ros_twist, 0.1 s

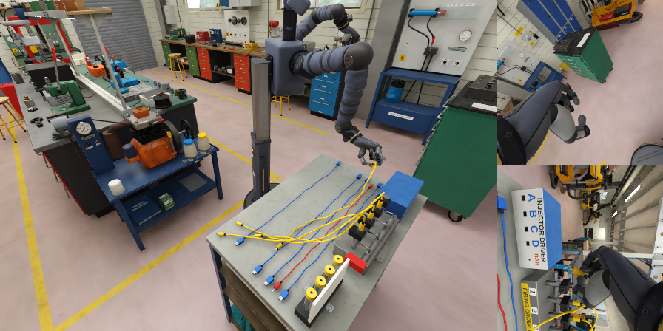R 225 -658 206, -19 -74 -64, 91 -38 16, 0, tips 17 38 104, 18 59 107, 6 45 63, -10 43 56, -22 42 51. L 411 -21 546, 0 0 -100, -100 0 0, 13, tips 17 -27 106, 17 -67 107, 6 -43 74, -10 -40 66, -21 -39 60. Base. Camera -421 -1331 807, 13 80 -59, 98 -19 -4

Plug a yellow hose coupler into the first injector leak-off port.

right_twist: {linear: {x: -0.063, y: -0.191, z: 0.112}, angular: {x: -0.87, y: 0.37, z: 0.57}}
right_gripper: {position: 0.000}
right_thumb: {thumb_x: 0.000, thumb_y: 0.000, thumb_z: 0.000}
right_index: {index_x: 0.000, index_y: 0.000, index_z: 0.000}
right_middle: {middle_x: 0.000, middle_y: 0.000, middle_z: 0.000}
right_ring: {ring_x: 0.000, ring_y: 0.000, ring_z: 0.000}
right_little: {little_x: 0.000, little_y: 0.000, little_z: 0.000}
left_twist: {linear: {x: 0.000, y: 0.000, z: 0.000}, angular: {x: 0.00, y: 0.00, z: 0.00}}
left_gripper: {position: 0.013}
left_thumb: {thumb_x: 0.000, thumb_y: 0.000, thumb_z: 0.000}
left_index: {index_x: 0.000, index_y: 0.000, index_z: 0.000}
left_middle: {middle_x: 0.000, middle_y: 0.000, middle_z: 0.000}
left_ring: {ring_x: 0.000, ring_y: 0.000, ring_z: 0.000}
left_little: {little_x: 0.000, little_y: 0.000, little_z: 0.000}
cmd_vel: {linear: {x: 0.000, y: 0.000}, angular: {z: 0.00}}
